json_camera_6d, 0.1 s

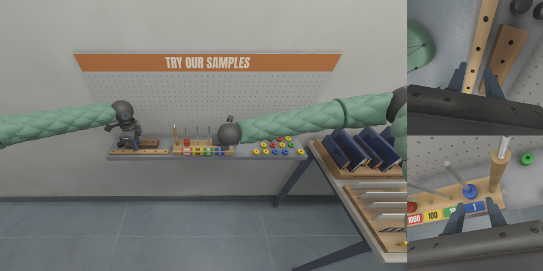R 90 35 804, -1 18 98, 100 0 1, 41. L -332 48 824, 0 72 70, 0 -70 72, 34. Base. Head 0 44. Camera 671, 0 -72 -70
{"right": {"position": [0.090, 0.035, 0.804], "rotation": [0.000, -0.983, 0.184, 1.000, 0.002, 0.009], "gripper": 0.041}, "left": {"position": [-0.332, 0.048, 0.824], "rotation": [-1.000, 0.006, 0.000, -0.004, -0.698, 0.716], "gripper": 0.034}, "base": [0.000, 0.000, 0.000], "head": [-0.009, 0.764]}

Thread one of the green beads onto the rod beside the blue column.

{"right": {"position": [0.133, 0.037, 0.799], "rotation": [0.001, -0.983, 0.186, 1.000, 0.002, 0.007], "gripper": 0.041}, "left": {"position": [-0.332, 0.049, 0.824], "rotation": [-1.000, 0.006, 0.000, -0.004, -0.697, 0.717], "gripper": 0.034}, "base": [0.000, 0.000, 0.000], "head": [-0.007, 0.763]}
